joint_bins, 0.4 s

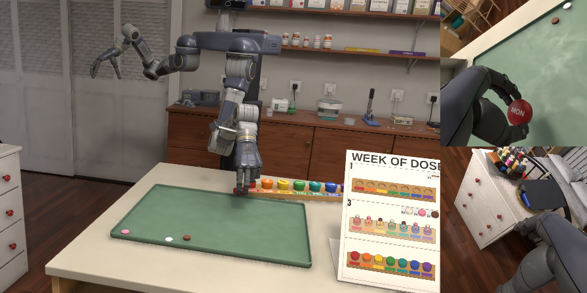R joints 80 78 -53 115 68 -100 36, 420 -370 1101, 0 0 -100, 97 -26 0, 96, tips 15 -12 123, 21 106 124, 4 106 125, -13 107 122, -28 104 102. L joints 28 23 36 101 -10 -82 -8, 338 576 873, 1 1 -100, -51 -86 -1, 35, tips 15 -20 124, 24 -69 125, 6 -69 125, -10 -42 57, -22 -41 52. Torso joints 576. Base. Camera 1013 1368 1290, -57 -77 -27, -81 58 7

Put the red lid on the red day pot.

128 128 128 128 128 128 128 255 128 128 128 128 128 128 128 128 128 128 128 128 128 128 128 123 70 140 188 162 115 132 52 128 128 128 128 128 128 128 128 128 127 127 127 127 127 127 128 128 128 128
